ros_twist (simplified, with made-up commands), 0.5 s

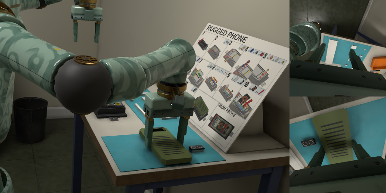R 513 -347 20, 0 0 -100, -100 -1 0, 75. L 436 288 142, 0 0 -100, 100 2 0, 69. Base. Camera 167 -1055 403, 35 88 -33, 94 -34 10

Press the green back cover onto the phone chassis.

right_twist: {linear: {x: -0.036, y: 0.144, z: 0.082}, angular: {x: 0.00, y: 0.00, z: 0.00}}
right_gripper: {position: 0.065}
left_twist: {linear: {x: 0.000, y: 0.000, z: 0.000}, angular: {x: 0.00, y: 0.00, z: 0.00}}
left_gripper: {position: 0.069}
cmd_vel: {linear: {x: 0.000, y: 0.000}, angular: {z: 0.000}}
